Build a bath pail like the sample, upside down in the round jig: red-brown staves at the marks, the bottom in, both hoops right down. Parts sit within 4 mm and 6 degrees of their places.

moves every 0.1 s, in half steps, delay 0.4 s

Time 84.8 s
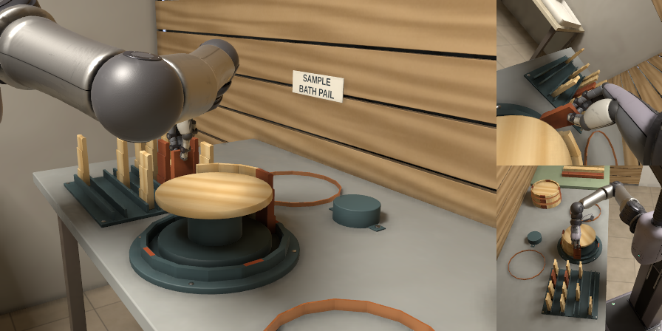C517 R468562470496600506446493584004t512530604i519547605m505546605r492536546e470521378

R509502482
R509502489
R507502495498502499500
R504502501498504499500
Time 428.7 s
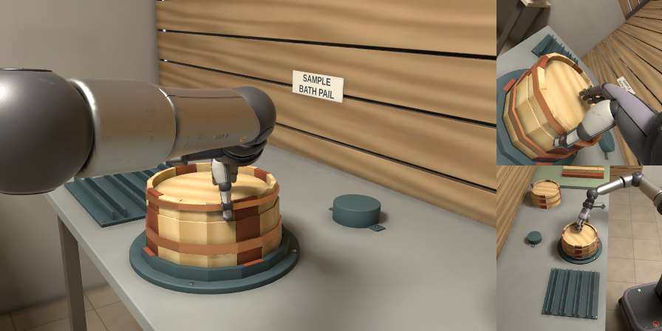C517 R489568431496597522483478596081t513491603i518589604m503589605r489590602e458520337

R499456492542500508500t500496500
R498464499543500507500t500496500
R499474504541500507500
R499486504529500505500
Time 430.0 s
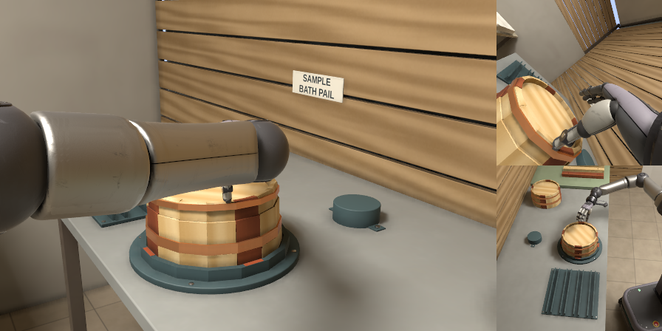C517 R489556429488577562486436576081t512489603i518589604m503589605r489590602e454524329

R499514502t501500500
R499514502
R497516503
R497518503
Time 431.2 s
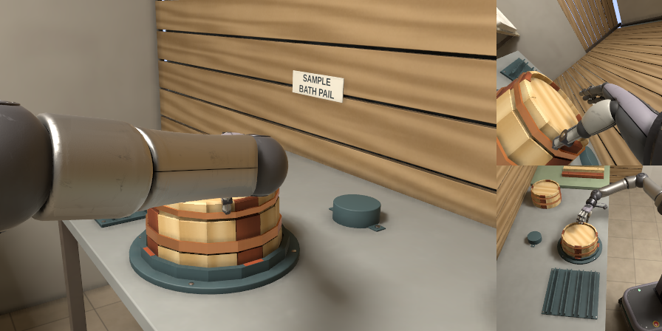C517 R489561429488578562486437576081t513490603i518589604m503589605r489590602e455524330

R500502500500500500500t501498499
R500492497496500499500
R498478499484500497500t501497499
R495464506471500495500
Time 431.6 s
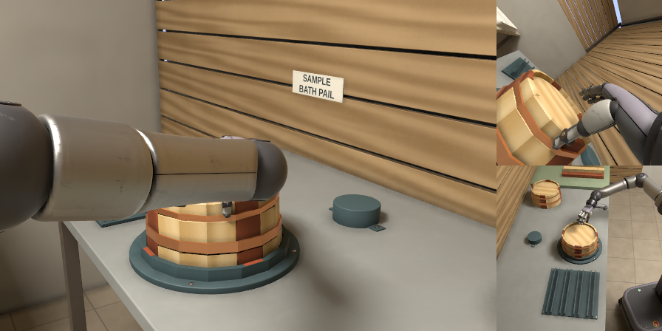C517 R489562429489578562486437577081t513490604i518589604m503589605r489590602e455524330

R488466524462494493500t499500500
R479480545459490490500
R474492561458484489500
R472496567458482489500
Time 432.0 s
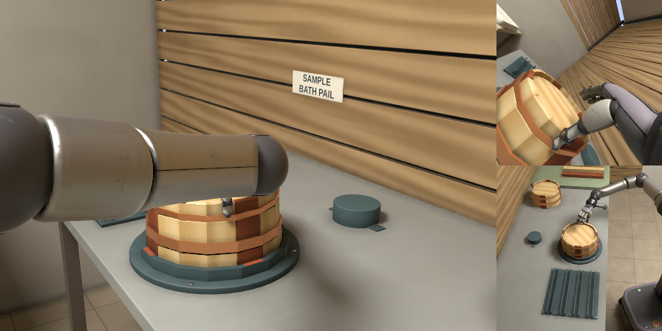C517 R489560429489581557485442580081t514488603i518589604m503589605r489590602e454524329

R469498567459482487500t500501500e530462588
R466500568459482487500e525464594
R465500569460482486500
R465500569461480484500
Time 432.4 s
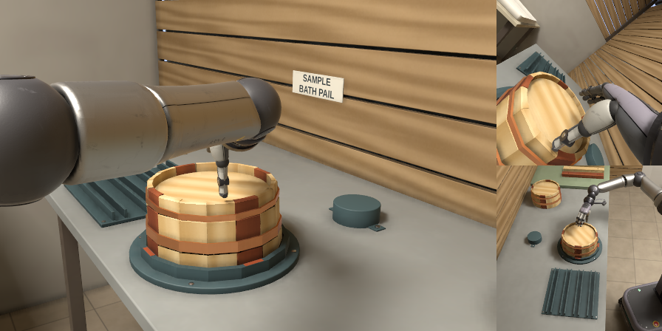C517 R486557436491593534477464590081t513489603i518589604m503589605r489590602e459518340

R465500569463480483500
R466502568463482483500
R468502559461486482500t501499500
R473502550461490482500t500499500
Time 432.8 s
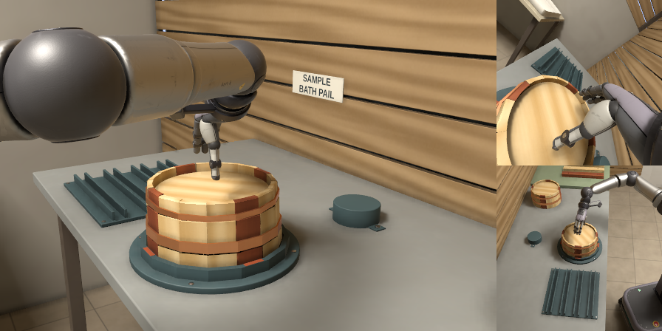C517 R481557447496599509464490593081t513490603i518589604m503589605r489590602e463511357

R476502540461494479500
R481504531462496480500
R488502518474500484500
R494500508486500492500t500501500
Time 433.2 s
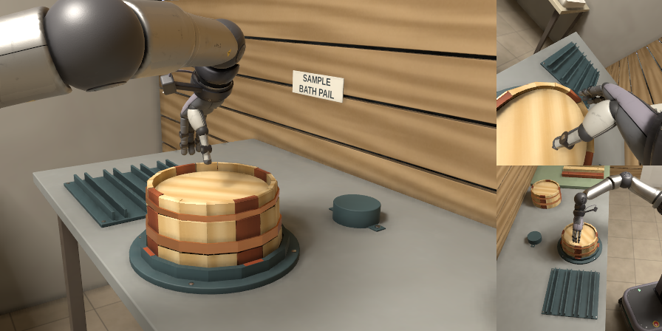C517 R476558457507599486455516588081t513489603i518589604m503589605r489590602e461505377

hold
hold
hold
hold
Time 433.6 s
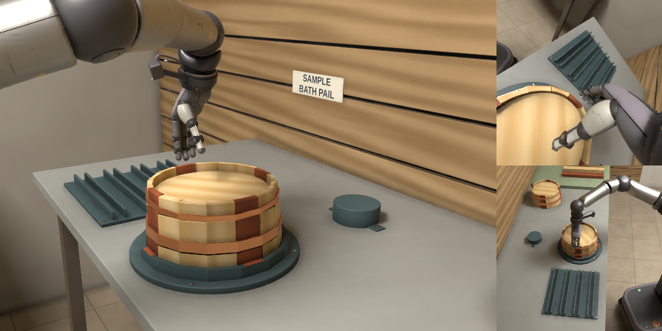C517 R473559462517593467456538582081t513489603i518589604m503589605r489590602e457501388

hold
hold
hold
hold
hold
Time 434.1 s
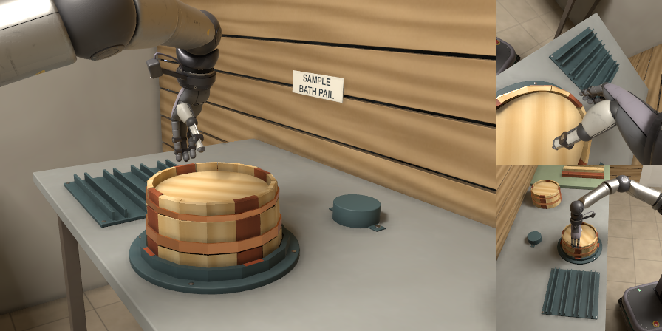C517 R473559461518592466456539581081t513490603i518589604m503589605r489590602e457501388

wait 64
R498508496
R501516493
R504516488
R506508487
R506504487
R503502490
R503506493
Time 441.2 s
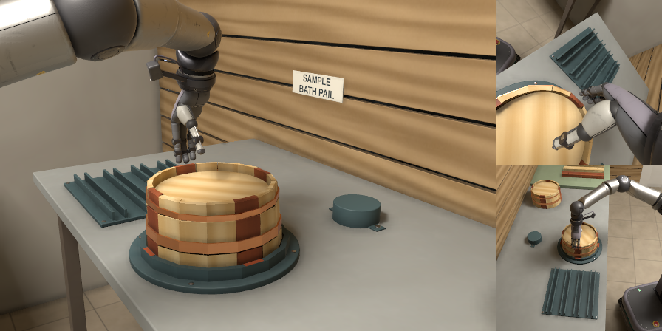C517 R473561461518592466456539581081t513490603i518589604m503589605r489590602e457502387

R503508493
R503510493i500498501m500497501
R502512494m500496501r500499500
R502516494i500497501
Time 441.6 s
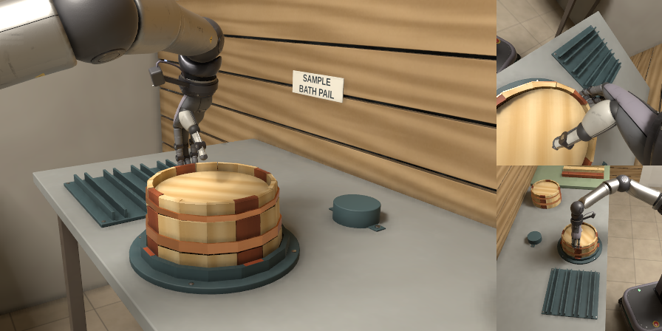C517 R474561459518592467456538581081t513490603i518590604m503592605r489591602e458502386

R501514496i500497501m500495501
R501514496
R501514496i500497501m500495502
Rm500495502
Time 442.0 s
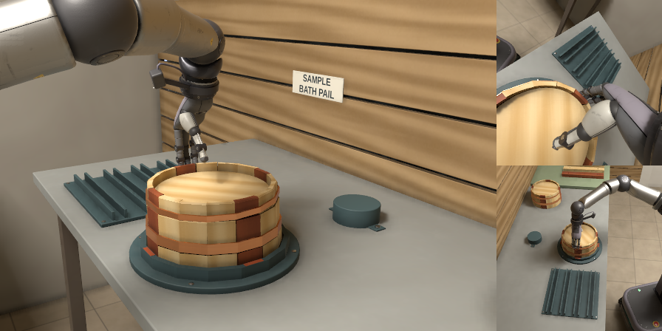C517 R475563459518593467456538581081t513490603i518590604m503592604r489591602e458503386

hold
Rm500495502
hold
Rm500495501
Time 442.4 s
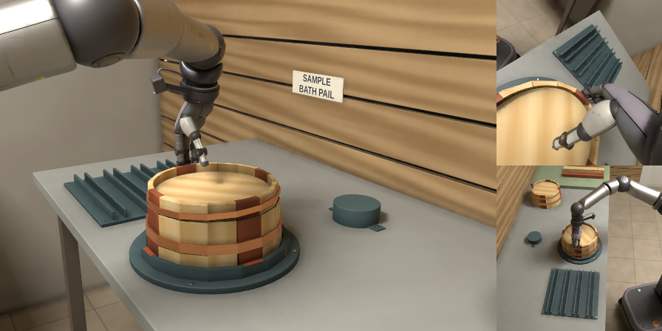C517 R475564459518593467456537582081t513490603i518589604m503591605r489590602e458503386

hold
Rm500495501
Rm500495501
Ri500498500
hold
Ri500498500
Ri500497501m500495502
Ri500495501
Ri500494502
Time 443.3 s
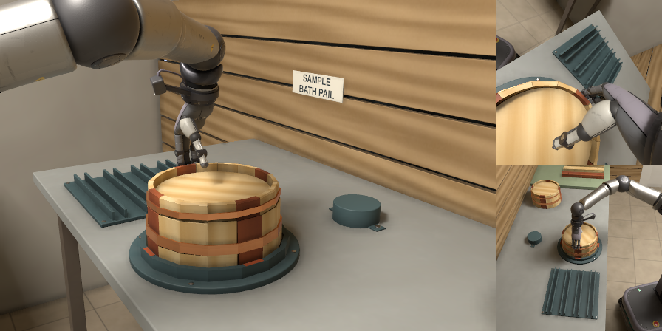C517 R475564459518593468456537582081t513490603i518589604m503590605r489590602e458503385

Ri500493502
Ri500492502m500495501
Ri499491502
Ri499490502
Ri499490502
Ri500489503
Rm500497501
Ri500489502
Rm501498501
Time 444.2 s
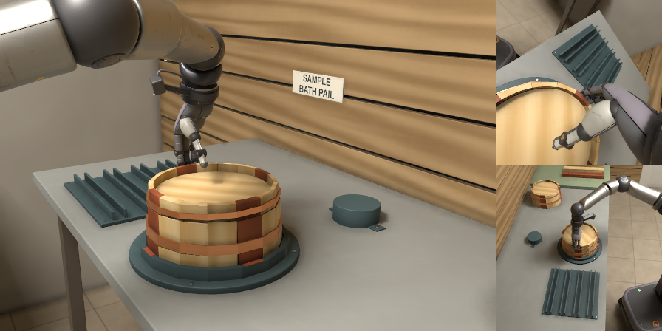C517 R475564459518593468456537582081t513490603i517586605m503588605r489590602e458503386

hold
Rm500499500
Ri499490502
Rm500499500
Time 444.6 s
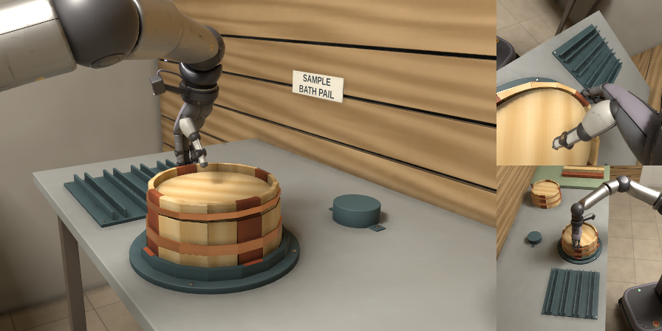C517 R474564459518593468456537582081t513490603i518585605m503588606r489590602e458503386

Rm500500501
hold
hold
Rm501500500
Rm500501500
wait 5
Rm500499499
hold
hold
hold
Rm500499501
hold
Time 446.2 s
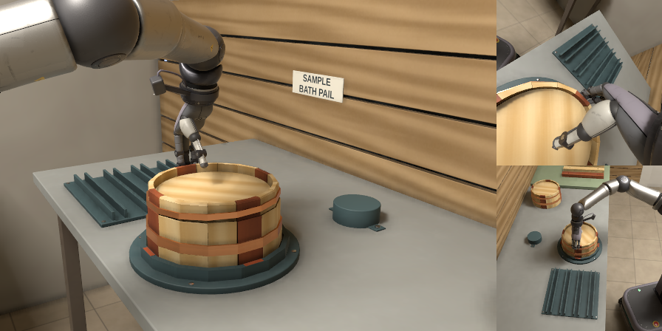C517 R475564459518593467456537582081t513490603i517585605m504590605r489590602e458503386

hold
Rm499498501
hold
hold
hold
Ri500490502
hold
Rm500498500
hold
hold
hold
Rm500498501
hold
hold
Ri500490502
Rm500497500
hold
hold
hold
hold
hold
hold
hold
hold
hold
Rm499498501
hold
hold
hold
hold
Rm500498501
hold
hold
hold
Rm500497500
hold
hold
Ri500490502
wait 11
Rm500498501
hold
hold
Rm499498500
hold
hold
hold
hold
hold
Ri499490502
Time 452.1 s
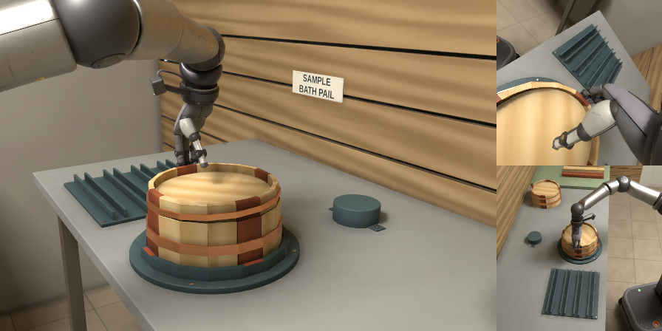C517 R475564459518593467456537582081t513490603i517584605m503590605r489590602e458503386

Rm500498501
hold
R506504489
R507504488
R506504487
R506504487i500490502
hold
R503504493
R498500499
R497490503500500500500
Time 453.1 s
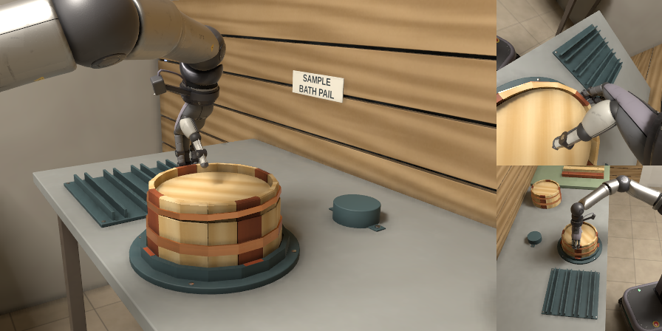C517 R475564459518593468456537582081t513490603i517585605m503591605r489590602e459503385

R496478505506500505500m500496500e502504491
R497468500515504507500
R501464496520510511500m500501500
R508468491519520508500
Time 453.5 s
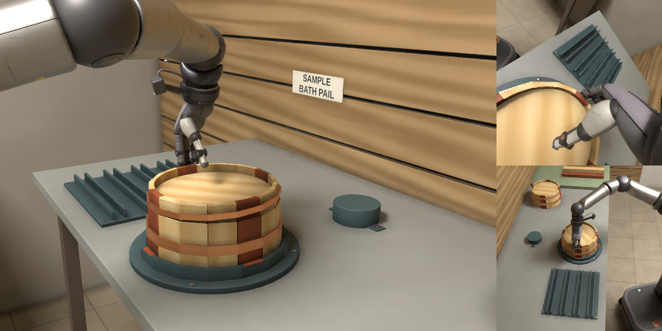C517 R475564459518593467456537582081t513490603i517584605m503590605r489590602e458503385

R510480490513530506500i500505499
R513490493506538502500i500512497
R515496491503544503500i500512497
R516498493503544500500i500508498
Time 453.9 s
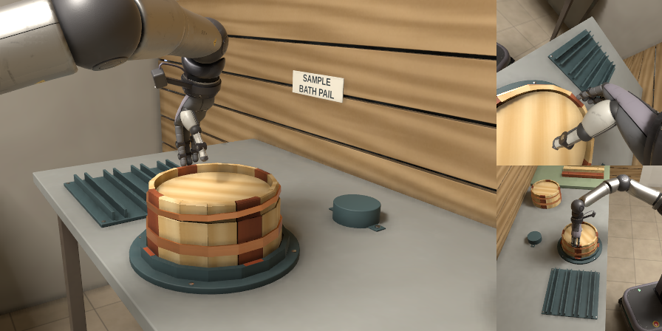C517 R475559459512596475457528586079t513490603i517576607m503588606r489590602e460503380

R516498490503546500500
R516498490503544500500
R515498491503544500500
R515498491503544500500e500492484
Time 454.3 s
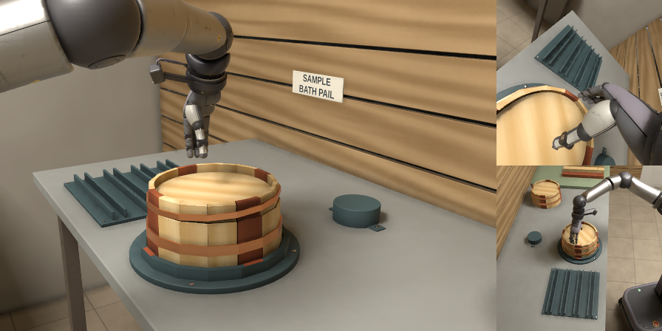C517 R477558458505597477478523595081t513490603i517587605m503589606r489590602e460502376

R517498491500546500500e498492486
R516498490500546500500
R516498490501544498500
R515498491501544498500
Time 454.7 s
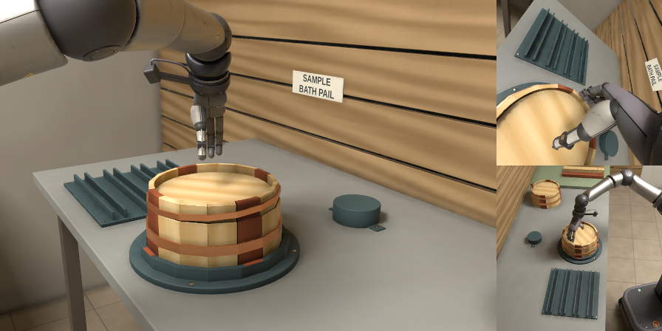C517 R480558456499598478504522598081t513490603i517589604m503589606r489590602e460499372

R516498490501544498500
R516498490501544498500
R515498491501544498500
R515498491501546498500
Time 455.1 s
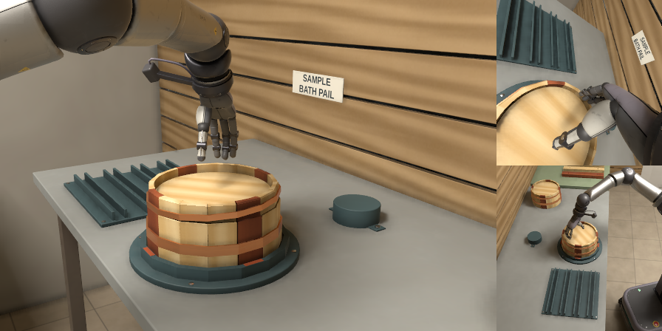C517 R483558454493598480531521593081t513490603i517589604m503589606r489590602e459497371

R515496491503546497500e494490501
R516498490503546497500e494490501
R516498490501544498500
R516498490501544498500
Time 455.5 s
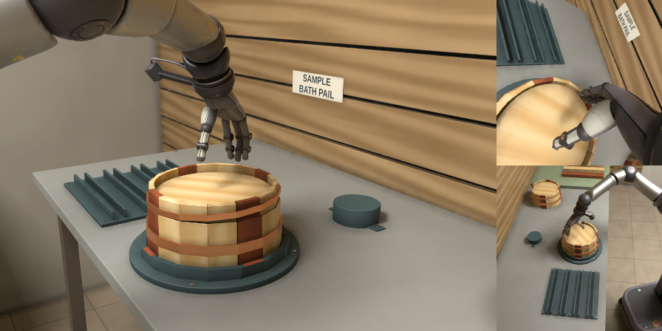C517 R486558453489598483555520581081t513490603i517589604m503589606r489590602e458494371

R516498490501544498500
R515498491501544498500
R515498491501546498500
R515498491501546498500
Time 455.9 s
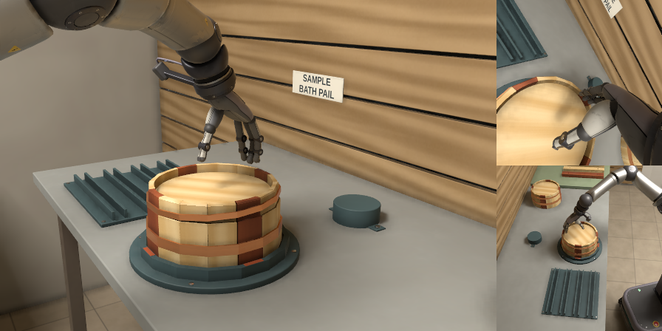C517 R490558451486598488575519563081t513490603i517589604m503589606r489590602e457492371

R514498488500544497500e495494516
R514498488500544497500e495496516
R514498488500544497500e495496519
R515498491500544497500e494496521
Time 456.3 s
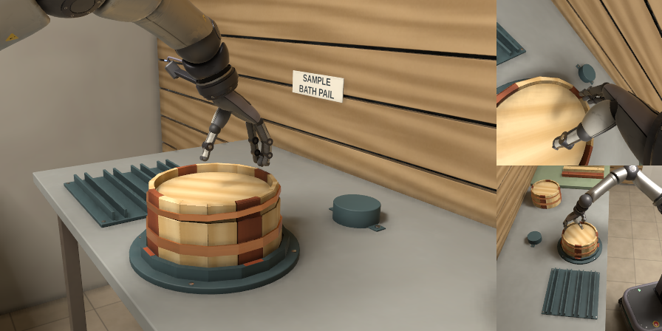C517 R493558450484598493590518541081t513490603i517589604m503589606r489590602e455490374

R515498491500544497500
R515498491500546497500
R513498490500546497500
R513498490500542500500
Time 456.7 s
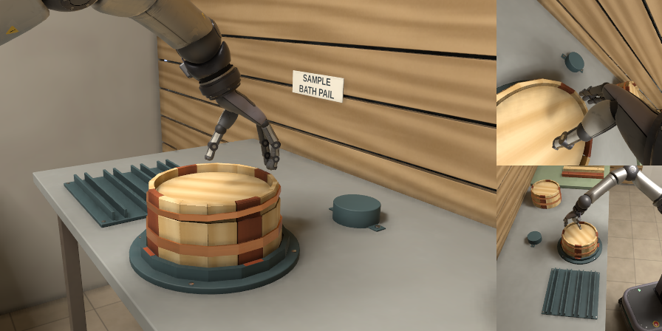C517 R496558448484599498597517515081t513490603i517589604m503589606r489590602e454489377

R515502491501536506500
R517508491505526517500
R519516492507514529500
R516516493509506530500
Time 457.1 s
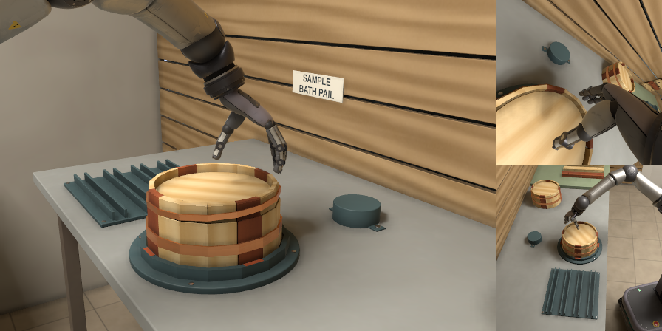C517 R499558446485599502598515488081t513490603i517589604m503589606r489590602e453488382

hold
hold
hold
hold
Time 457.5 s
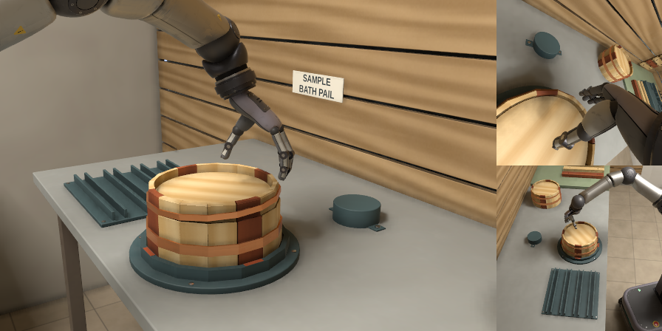C517 R502560445474596507593527474081t513490603i517589604m503589606r489590602e455493383

hold
hold
hold
hold
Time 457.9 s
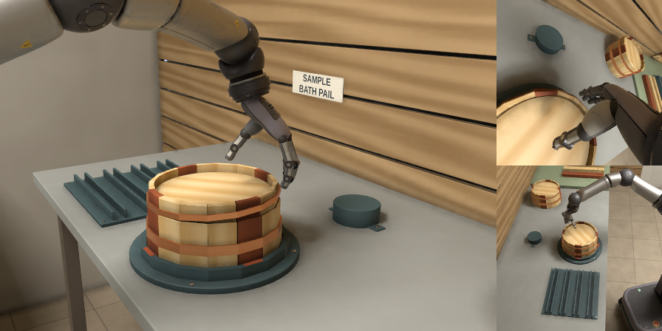C517 R502560445469595509591533474081t513490603i517589604m503589606r489590602e456494383

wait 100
R497498510500484500500
R496498517500470500500
R496498525500460500500
R496498525500458500500
R496496525500458500500e505514504
R491496524500458500500
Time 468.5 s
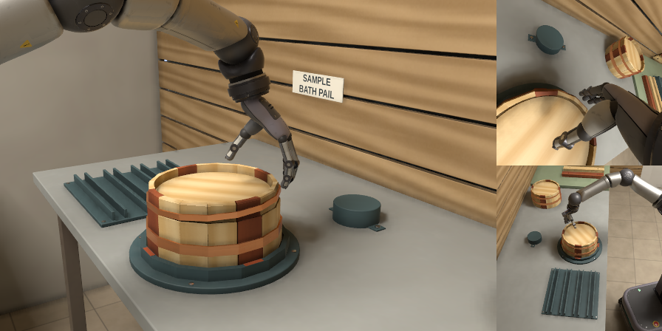C517 R502560446468595508592533479081t513490603i517589604m503589606r489590602e456495384

R488498524500458500500
R484498523501456498500
R481498523501456498500
R480498522500458500500
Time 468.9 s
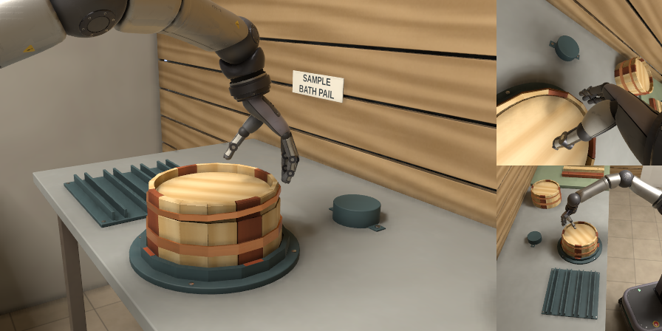C517 R502560450467594499594533503081t513490603i517589604m503589606r489590602e456497385

R481500521500460500500
R483502517500464500500
R484504510500476500500
R486506502
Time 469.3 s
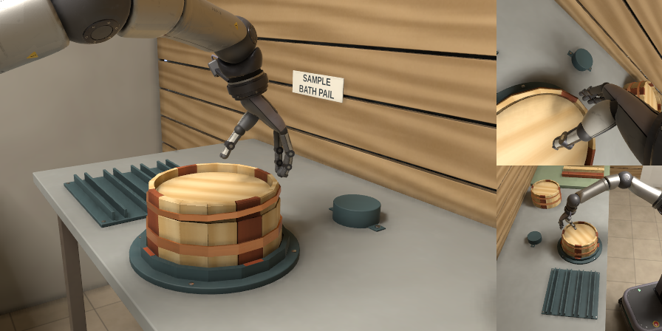C517 R500560454469595491591532527081t513490603i517589604m503589606r489590602e456497385

R490510497
R495512496
R498514499
R498516499
